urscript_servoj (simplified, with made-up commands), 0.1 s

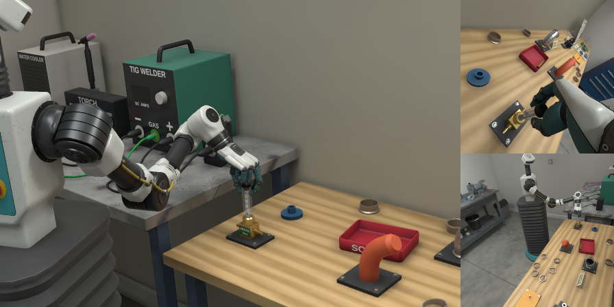R joints 42 -2 63 -40 -105 85, 553 -321 152, 0 0 -100, -8 -100 0, 16, tips 9 30 124, 24 59 124, 7 63 125, -10 41 57, -21 41 52. Torso joints 453. Base. Camera -1147 -958 916, 87 35 -34, 34 -94 -8
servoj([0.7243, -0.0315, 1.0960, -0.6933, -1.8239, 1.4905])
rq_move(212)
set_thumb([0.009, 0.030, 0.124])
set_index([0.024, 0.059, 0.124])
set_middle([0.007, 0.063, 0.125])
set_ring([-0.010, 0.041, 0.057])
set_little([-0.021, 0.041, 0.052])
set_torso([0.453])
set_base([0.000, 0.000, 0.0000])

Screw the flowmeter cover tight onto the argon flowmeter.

servoj([0.7752, -0.0276, 1.0045, -0.6819, -1.8769, 1.6277])
rq_move(252)
set_thumb([0.022, 0.057, 0.114])
set_index([0.022, 0.050, 0.121])
set_middle([0.006, 0.049, 0.119])
set_base([0.000, 0.000, -0.0004])
